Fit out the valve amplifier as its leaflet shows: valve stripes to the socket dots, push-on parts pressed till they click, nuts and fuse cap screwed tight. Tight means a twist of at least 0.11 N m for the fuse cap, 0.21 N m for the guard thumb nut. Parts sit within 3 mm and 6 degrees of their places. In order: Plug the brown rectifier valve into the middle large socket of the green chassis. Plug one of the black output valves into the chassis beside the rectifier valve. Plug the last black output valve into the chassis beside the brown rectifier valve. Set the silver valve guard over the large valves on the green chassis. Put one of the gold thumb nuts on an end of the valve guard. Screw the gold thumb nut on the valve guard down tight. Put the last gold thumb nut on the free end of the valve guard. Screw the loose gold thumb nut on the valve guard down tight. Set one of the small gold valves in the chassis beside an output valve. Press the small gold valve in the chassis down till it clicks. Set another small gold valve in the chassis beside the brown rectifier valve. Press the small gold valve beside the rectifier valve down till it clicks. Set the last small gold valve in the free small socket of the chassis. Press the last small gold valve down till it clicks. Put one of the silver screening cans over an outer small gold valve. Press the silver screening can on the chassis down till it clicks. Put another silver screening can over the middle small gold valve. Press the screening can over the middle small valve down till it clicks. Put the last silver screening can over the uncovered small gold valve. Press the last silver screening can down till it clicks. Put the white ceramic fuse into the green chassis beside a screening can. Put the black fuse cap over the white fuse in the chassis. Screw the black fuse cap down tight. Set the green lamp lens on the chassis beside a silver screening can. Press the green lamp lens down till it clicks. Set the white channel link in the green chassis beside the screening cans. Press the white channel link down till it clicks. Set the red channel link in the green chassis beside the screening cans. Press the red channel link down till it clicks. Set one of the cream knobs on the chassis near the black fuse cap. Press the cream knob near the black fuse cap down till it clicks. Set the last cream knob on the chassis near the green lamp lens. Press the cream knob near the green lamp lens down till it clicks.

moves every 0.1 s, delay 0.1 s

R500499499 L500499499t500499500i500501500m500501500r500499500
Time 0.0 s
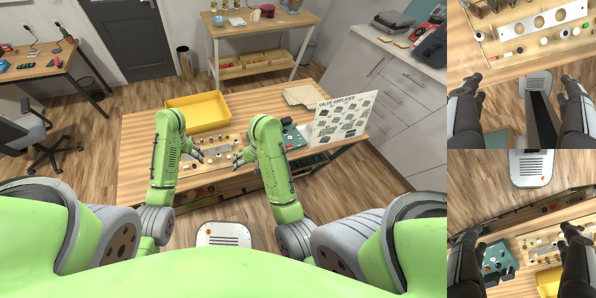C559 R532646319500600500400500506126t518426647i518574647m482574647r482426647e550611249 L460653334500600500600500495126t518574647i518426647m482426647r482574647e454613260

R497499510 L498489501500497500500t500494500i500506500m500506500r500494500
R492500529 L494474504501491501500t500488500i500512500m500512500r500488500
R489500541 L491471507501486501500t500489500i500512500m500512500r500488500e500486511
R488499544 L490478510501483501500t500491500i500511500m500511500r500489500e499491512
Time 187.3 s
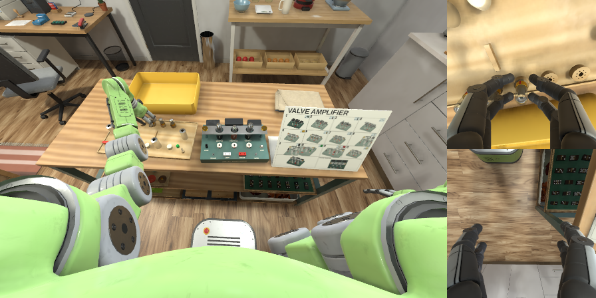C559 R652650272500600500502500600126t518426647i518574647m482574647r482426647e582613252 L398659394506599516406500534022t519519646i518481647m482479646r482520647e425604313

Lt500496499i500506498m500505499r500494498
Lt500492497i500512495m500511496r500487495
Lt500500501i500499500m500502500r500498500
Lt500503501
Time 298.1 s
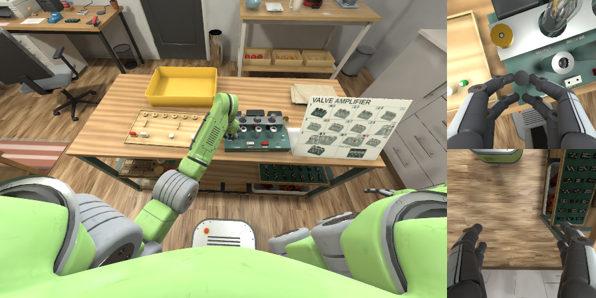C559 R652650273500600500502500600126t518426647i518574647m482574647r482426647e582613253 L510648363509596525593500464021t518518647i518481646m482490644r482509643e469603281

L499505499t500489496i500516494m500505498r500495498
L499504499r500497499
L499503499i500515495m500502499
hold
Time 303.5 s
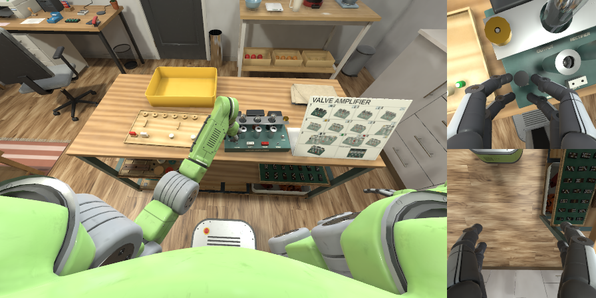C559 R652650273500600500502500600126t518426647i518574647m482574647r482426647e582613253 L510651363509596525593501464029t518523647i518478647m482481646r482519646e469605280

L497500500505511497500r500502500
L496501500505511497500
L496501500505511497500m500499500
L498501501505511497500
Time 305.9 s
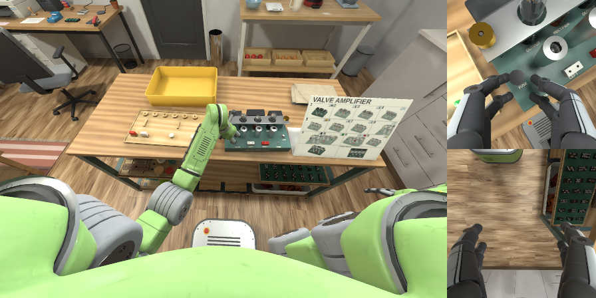C559 R652649273500600500502500600126t518426647i518574647m482574647r482426647e582612253 L511651363523592532582500442033t518522646i518474648m482478647r482522647e465610275

L501499506i500508498
L492499509i500509498
L486499509
L484499506i500499500
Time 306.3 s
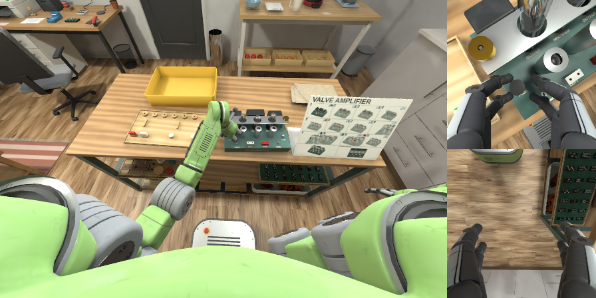C559 R652649273500600500502500600126t518426647i518574647m482574647r482426647e582612253 L512651366523592532581500442026t518522646i518480646m482478647r482522647e465610278

L489499498i500497501
L495499492i500496501
L496500489t500496499
L493500489
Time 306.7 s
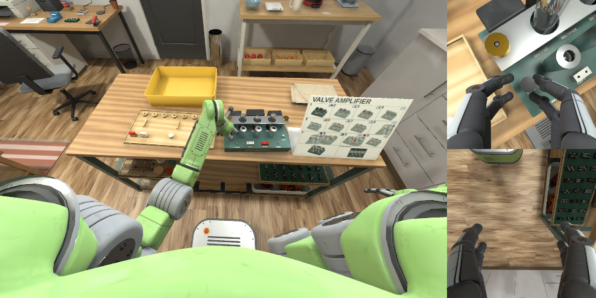C559 R652649272500600500502500600126t518426647i518574647m482574647r482426647e581612252 L508651366523592532581500442031t518526647i518479646m482478647r482522647e464610277

L490499492t500495499
L489499494t500494499
L496499492
L505499489t500492498
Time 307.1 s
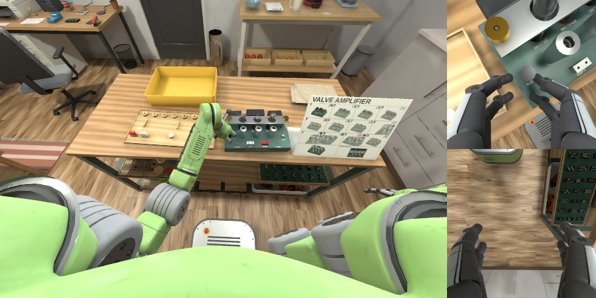C559 R652649273500600500502500600126t518426647i518574647m482574647r482426647e582612253 L505651363523592532581500442032t518526647i518478646m482478647r482522647e462611273

L512499489
L514500492t500501500
L509500500t500503501
L503499507
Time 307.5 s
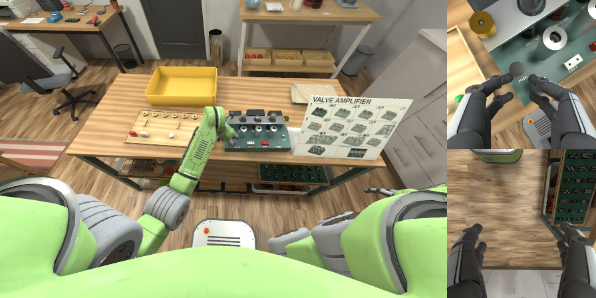C559 R652649273500600500502500600126t518426647i518574647m482574647r482426647e582612253 L509651359523592532581500442027t518519646i518476647m482478647r482522647e463611271

L503499510i500504500
L506499510t500501500i500505499
L509499507i500507499
L509499504
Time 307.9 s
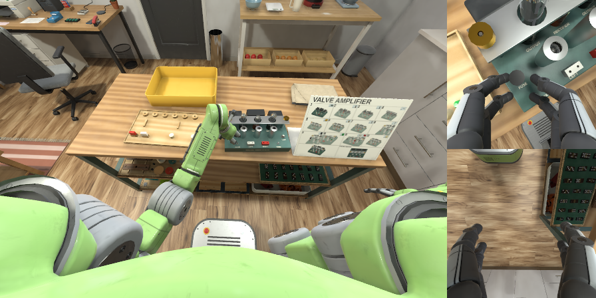C559 R652649273500600500502500600126t518426647i518574647m482574647r482426647e582612253 L511651363523592532582500442032t518522647i518473647m482478647r482522647e465611275

L501499505i500508499
L492498509i500509498
L486498509i500507498
L484500506i500500499
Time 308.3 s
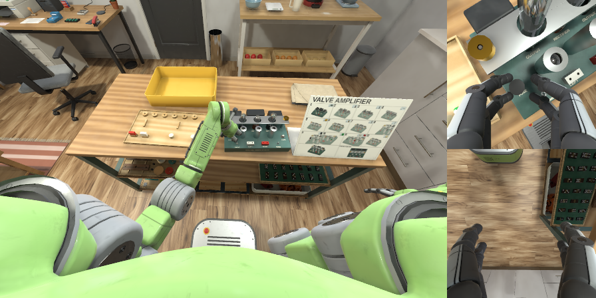C559 R652649273500600500502500600126t518426647i518574647m482574647r482426647e582612253 L512651366523592532581500442027t518522647i518479647m482478647r482522647e465610278

L489500499i500497501
L495499492i500496501
L496500489
L493500489t499496499
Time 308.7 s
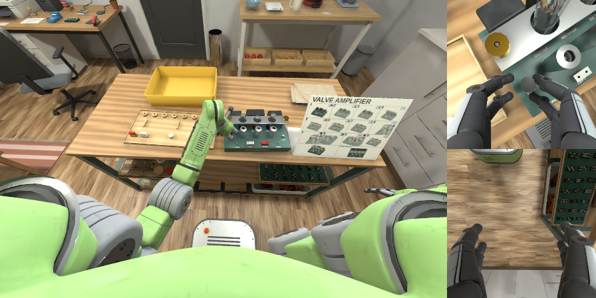C559 R652649272500600500502500600126t518426647i518574647m482574647r482426647e582612252 L508651366523592532581500442030t519525647i518479646m482478647r482522647e464610277

L489500492t499495499
L489499494
L497499492t500493498
L504499490t500493498
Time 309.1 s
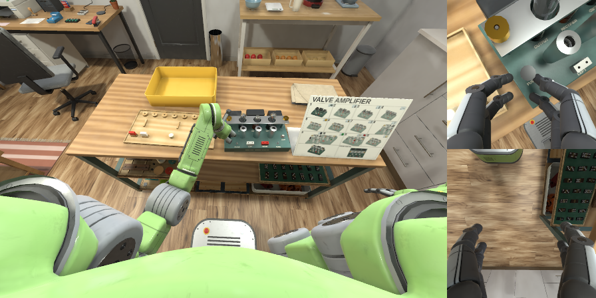C559 R652649273500600500502500600126t518426647i518574647m482574647r482426647e582612253 L505651363523592532581500442032t518526648i518478646m482478647r482522647e462611274

L505499492t500495498
Lt500501500
Lt500503501
hold
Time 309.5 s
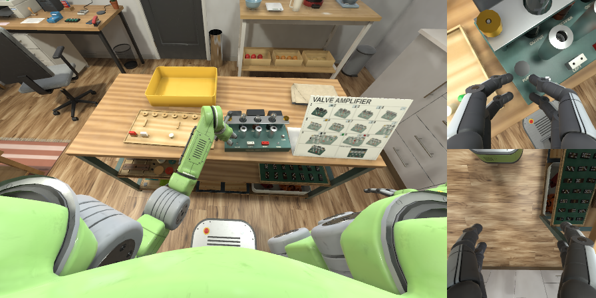C559 R652649273500600500502500600126t518426647i518574647m482574647r482426647e582612253 L507651360523592532581500442025t518519645i518478646m482478647r482522647e462612271

L500500499
L506500496
L512499495
L509499500
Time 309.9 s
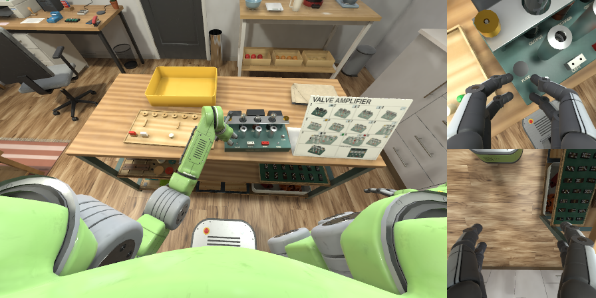C559 R652649273500600500502500600126t518426647i518574647m482574647r482426647e582612253 L508651360523592532581500442028t518522647i518478646m482478647r482522647e462612271

L503499507
L503499510i500505499
L506499509i500506499
L509499506i500507499
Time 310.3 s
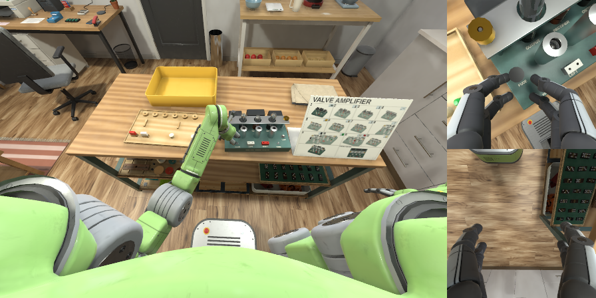C559 R652649273500600500502500600126t518426647i518574647m482574647r482426647e582612253 L511651362522592532582500442033t518522647i518473647m482478647r482522647e464611274

L509499504i500508499
L501498506i500509498
L493498509i500510498
L486499509
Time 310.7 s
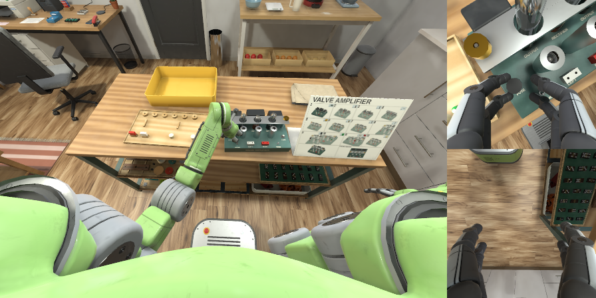C559 R652649273500600500502500600126t518426647i518574647m482574647r482426647e582612252 L513651365523592532581500442030t518522647i518476647m482478647r482522647e466611277

L484500506i500501500
L489500499i500497501
L495499492i500496501
L495500489
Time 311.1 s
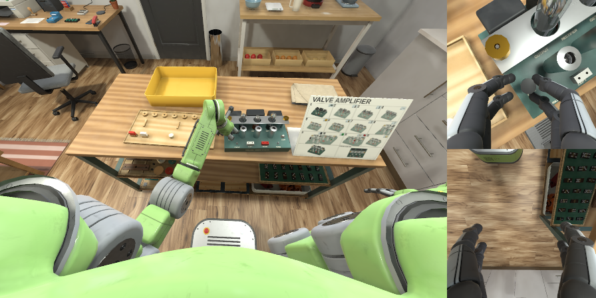C559 R652649273500600500502500600126t518426647i518574647m482574647r482426647e582612252 L508651367523592532581500442028t518525647i518481646m482478647r482522647e464610278

L493500489t500495499i500498500
L490499492
L489499494t500494498
L496500492t500493498
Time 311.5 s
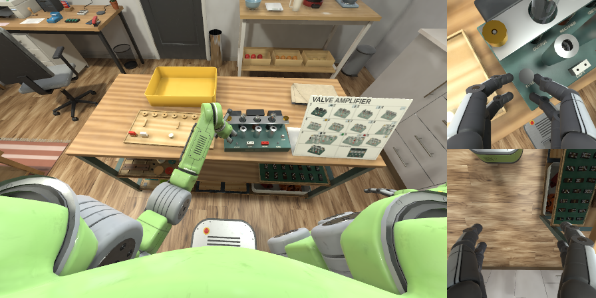C559 R652649273500600500502500600126t518426647i518574647m482574647r482426647e581612253 L506651364523592532581500442032t519526648i518478647m482478647r482522647e462611274

L505499490t500492498
L512499489
L515499492t500501500
L509500500t500503501
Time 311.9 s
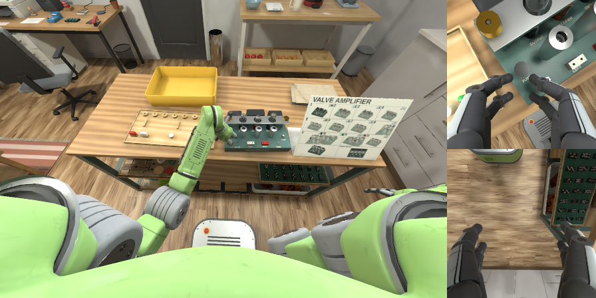C559 R652649273500600500502500600126t518426647i518574647m482574647r482426647e582612253 L508651360523592532581500442025t519519646i518478647m482478647r482522647e462612271

L503499507
L503499510
L506500509t500501500i500505499
L509499506i500506499
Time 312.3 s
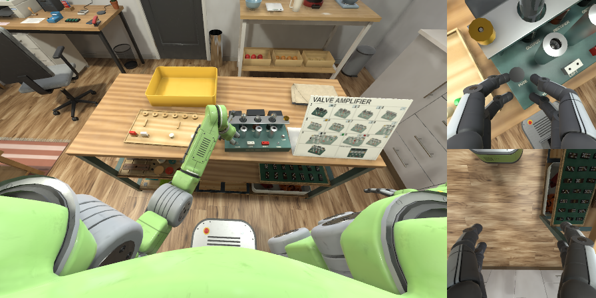C559 R652649273500600500502500600126t518426647i518574647m482574647r482426647e582612253 L511651362522592532582500442032t519522647i518474647m482478647r482522647e464612274

L509499504i500507499
L502498506i500509499
L493499509i500509498
L486499509i500508498
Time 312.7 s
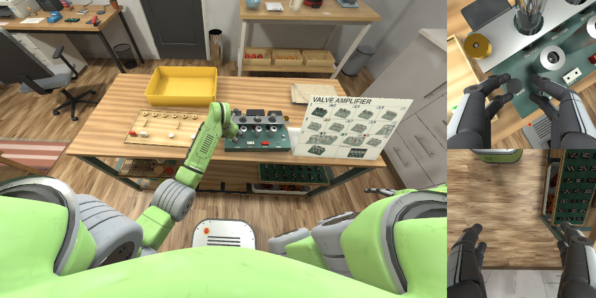C559 R652649273500600500502500600126t518426647i518574647m482574647r482426647e582612252 L513651365523592532581500442031t519522647i518476647m482478647r482522647e466611277

L483499506i500500499
L489499499i500497501
L495499492i500496501
L496500488t499496499i500497501
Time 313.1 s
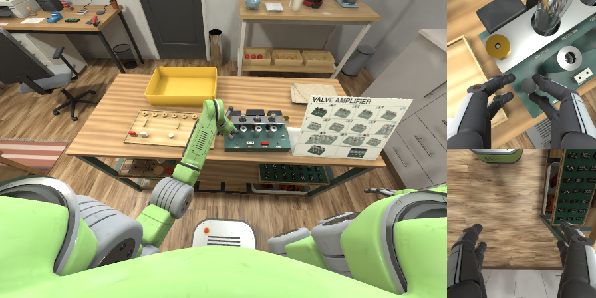C559 R652649273500600500502500600126t518426647i518574647m482574647r482426647e582612252 L508651367523592532581500442029t519525647i518481646m482478647r482522647e464611278

L493500489
L490499492t499495499
L489500494t499494499
L496500492t500493498
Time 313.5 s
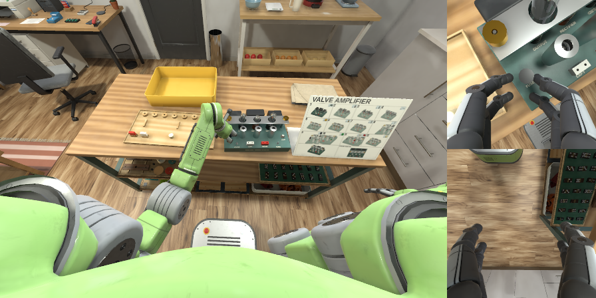C559 R652649273500600500502500600126t518426647i518574647m482574647r482426647e581612253 L506651364523592532581500442032t518526647i518478647m482478647r482522647e462612274

L505500489t500492498
L513500489
L515499493t500501500
L509499500t500503501
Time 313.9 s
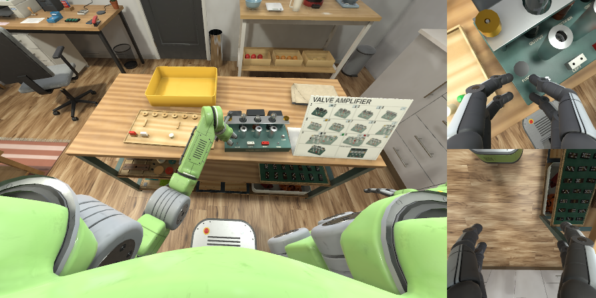C559 R652649273500600500502500600126t518426647i518574647m482574647r482426647e582612253 L508651360523592532581500442025t518519646i518478647m482478647r482522647e462612271

L503499507
L503499510i500505499
L506500509i500506499
L509500506i500507499
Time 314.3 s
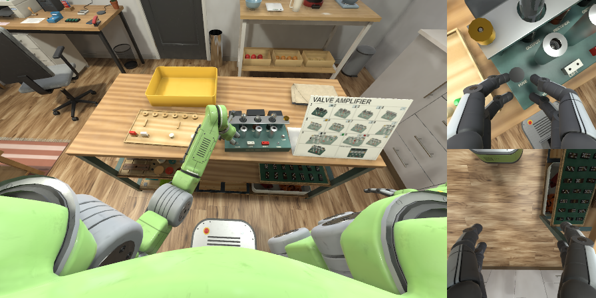C559 R652649273500600500502500600126t518426647i518574647m482574647r482426647e582612253 L511651362522592532582500442032t518522647i518473647m482478647r482522647e464612274

L509499504i500508498
L501499505i500509498
L492499509i500509498
L486498509i500508498
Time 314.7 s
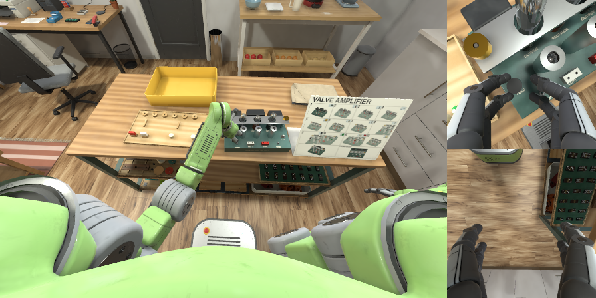C559 R652649273500600500502500600126t518426647i518574647m482574647r482426647e582612252 L513652364522592532581500442030t518522647i518476647m482478647r482522647e466611277

L484499506i500501500
L490500498i500497501
L495500492i500496501
L495500489t500497499
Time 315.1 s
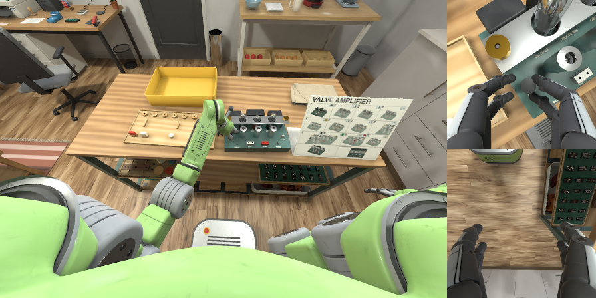C559 R652649273500600500502500600126t518426647i518574647m482574647r482426647e582612252 L508651367523592532581500442027t518525647i518481646m482478647r482522647e464611278

L493499489i500498500
L490500492t500495498
L489500494t500494498
L496500492
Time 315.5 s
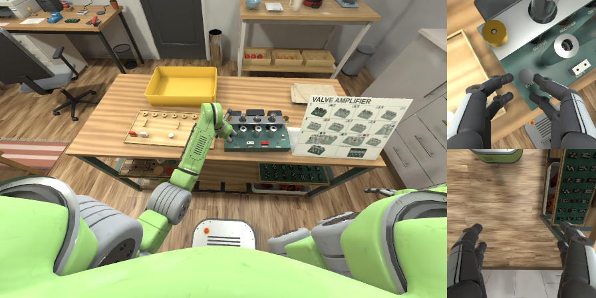C559 R652649273500600500502500600126t518426647i518574647m482574647r482426647e581612253 L506651364523592532581500442032t519526648i518478646m482478647r482522647e462612274

L504500490t500492498
L505500492
L502499496t500500501
Lt500503501
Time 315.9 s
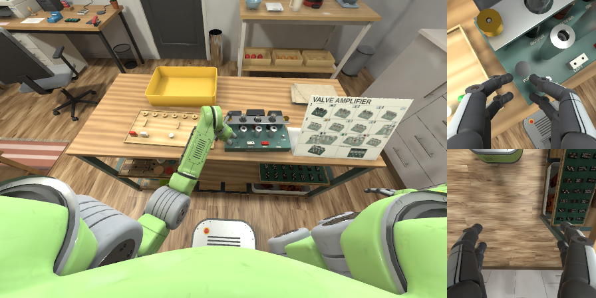C559 R652649273500600500502500600126t518426647i518574647m482574647r482426647e582612253 L507652360523592532581500442025t519519645i518478646m482478647r482522647e462613272

hold
L500499499
L506499497
L511500495
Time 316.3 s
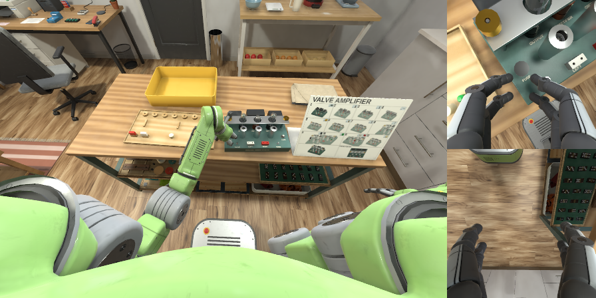C559 R652649273500600500502500600126t518426647i518574647m482574647r482426647e582612253 L507651360523592532581500442028t519522646i518478646m482478647r482522647e462613272

L508500500
L503499507
L504499510i500504500
L506499509i500505500
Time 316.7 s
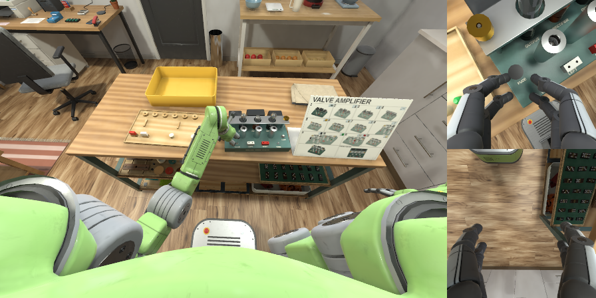C559 R652649273500600500502500600126t518426647i518574647m482574647r482426647e582612253 L510651361522592532582500442032t519522646i518474647m482478647r482522647e464612273

L509500506i500506499
L509500503i500508499
L502499505i500509498
L493499509
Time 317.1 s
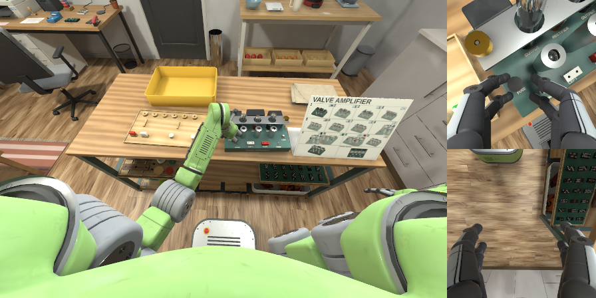C559 R652649273500600500502500600126t518426647i518574647m482574647r482426647e582612252 L513652364522592532582500442033t519522646i518473648m482478647r482522647e466612276

L486499509i500508498
L483500506i500500499
L489500498i500497501e496497497
L495499492i500496501
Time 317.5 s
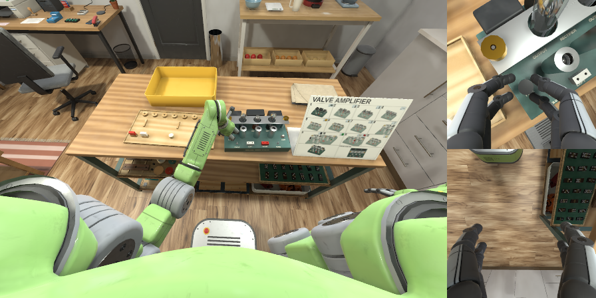C559 R652649273500600500502500600126t518426647i518574647m482574647r482426647e582612253 L509651368523592532581500442025t519523647i518482646m482478647r482522647e465611278

L496500489i500497501
L493500489t499496499
L490500492t499495499
L489500494t499494499
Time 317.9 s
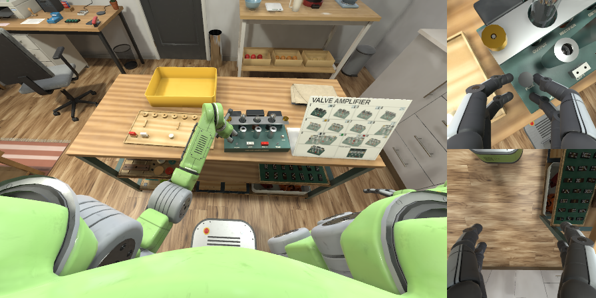C559 R652650273500600500502500600126t518426647i518574647m482574647r482426647e581613253 L507652364523592532581500442031t519526647i518478646m482478647r482522647e463612275

L496499492t499493498
L505499489t499492498
L512500489t500494498
L514500493t501501500
